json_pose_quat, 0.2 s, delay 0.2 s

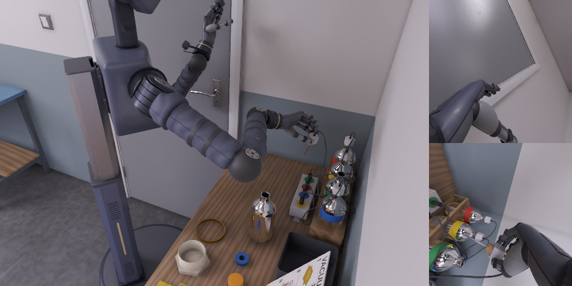R 604 -316 329, 54 -73 -42, 82 56 9, 27, tips 16 26 124, 22 68 126, 4 68 125, -12 61 122, -28 63 109. L 450 109 693, 69 -35 64, -2 -88 -47, 96, tips 15 12 123, 21 -106 124, 4 -106 125, -13 -107 122, -28 -104 102. Base. Camera -112 -1081 987, 33 75 -57, 92 -40 0
{"right": {"position": [0.604, -0.316, 0.329], "rotation": [0.493, 0.415, 0.732, -0.220], "gripper": 0.027, "thumb": [0.016, 0.026, 0.124], "index": [0.022, 0.068, 0.126], "middle": [0.004, 0.068, 0.125], "ring": [-0.012, 0.061, 0.122], "little": [-0.028, 0.063, 0.109]}, "left": {"position": [0.450, 0.109, 0.693], "rotation": [0.082, -0.360, 0.226, -0.901], "gripper": 0.096, "thumb": [0.015, 0.012, 0.123], "index": [0.021, -0.106, 0.124], "middle": [0.004, -0.106, 0.125], "ring": [-0.013, -0.107, 0.122], "little": [-0.028, -0.104, 0.102]}, "base": [0.000, 0.000, 0.000]}

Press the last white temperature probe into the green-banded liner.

{"right": {"position": [0.643, -0.400, 0.345], "rotation": [0.546, 0.363, 0.699, -0.284], "gripper": 0.012, "thumb": [0.018, 0.054, 0.114], "index": [0.021, 0.050, 0.120], "middle": [0.005, 0.056, 0.120]}, "left": {"position": [0.450, 0.109, 0.694]}}
